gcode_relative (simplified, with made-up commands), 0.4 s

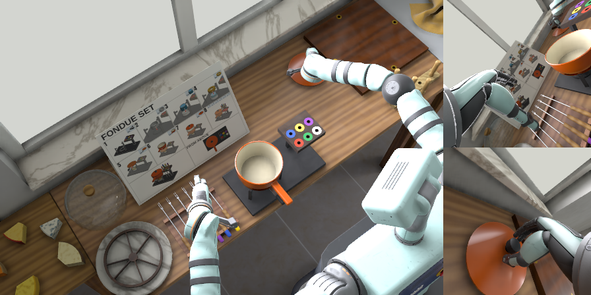R 743 -286 42, 12 -13 -98, 70 -69 18, 42, tips 12 12 104, 18 67 105, 4 66 106. L 472 338 242, 18 -9 -98, -89 42 -20, 81, tips 13 10 103, 18 -89 104, 3 -90 105. Base. Camera 8 530 1558, 38 -22 -90, -57 -82 -5

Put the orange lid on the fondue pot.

T1 G91 G1 X0.0 Y0.0 Z0.0 A0.0 B0.0 C0.0 S28.6
T1 M100 (thumb) -0.1 5.8 0.0
T1 M100 (index) 0.0 -7.3 0.1
T1 M100 (middle) 0.0 -7.8 0.1
